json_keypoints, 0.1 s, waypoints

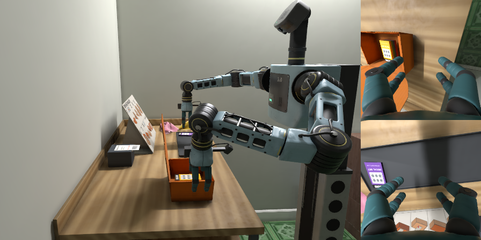R 456 -472 117, 0 0 -100, 10 100 0, 66, tips 19 -41 131, 19 42 131, -19 41 131, -19 -41 131. L 465 296 130, 1 -38 -93, -3 93 -38, 67, tips 19 41 131, 19 -42 131, -19 -42 131, -19 42 131. Base. Camera 547 1083 490, -3 -98 -22, -100 3 -1
{"right": {"points": [456.5, -472.5, 236.6, 451.7, -515.1, 116.4, 460.0, -429.0, 116.8], "thumb": [18.6, -41.0, 131.4], "index": [18.6, 41.7, 131.0], "middle": [-18.6, 41.4, 130.9], "ring": [-18.6, -41.2, 131.1]}, "left": {"points": [462.9, 341.2, 241.3, 463.4, 336.4, 113.8, 465.9, 255.9, 146.5], "thumb": [18.5, 41.5, 131.1], "index": [18.6, -41.6, 131.3], "middle": [-18.6, -41.6, 131.3], "ring": [-18.6, 41.6, 131.0]}, "base": [0.0, 0.0, 0.000]}

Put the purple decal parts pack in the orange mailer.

{"right": {"points": [449.8, -592.2, 223.9, 446.7, -635.9, 104.1, 452.6, -549.5, 103.8], "index": [18.6, 41.5, 131.0], "middle": [-18.6, 41.3, 130.8], "ring": [-18.6, -42.1, 131.1]}, "left": {"points": [462.9, 341.4, 241.2, 463.4, 336.7, 113.6, 465.9, 255.8, 146.5], "thumb": [18.5, 41.7, 131.1], "index": [18.6, -42.0, 131.3], "middle": [-18.6, -42.1, 131.5], "ring": [-18.6, 42.4, 131.2]}, "base": [-0.1, 0.2, 0.000]}
